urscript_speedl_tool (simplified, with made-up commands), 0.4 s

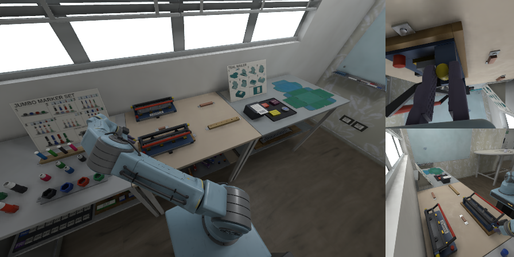R -357 594 485, 48 86 21, -39 0 92, 16. Head -23 46. Camera 670, 0 72 70, 100 0 0

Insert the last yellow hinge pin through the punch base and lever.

speedl(in_tool([-0.024, 0.000, 0.014, 0.00, 0.00, 0.00]), a=5)
rq_move(223)
set_head([0.00, 0.00])
